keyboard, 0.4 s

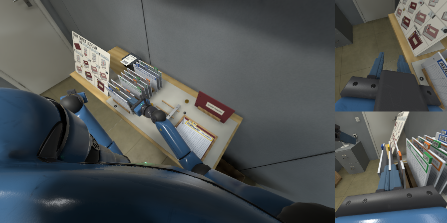R -216 592 426, -77 18 61, 62 0 78, 4. L -484 538 411, -50 58 64, 85 21 48, 36. Base. Head 17 60. Camera 741, 0 86 50, 100 0 0

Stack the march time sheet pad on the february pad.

R> d26 r59 s20 x4
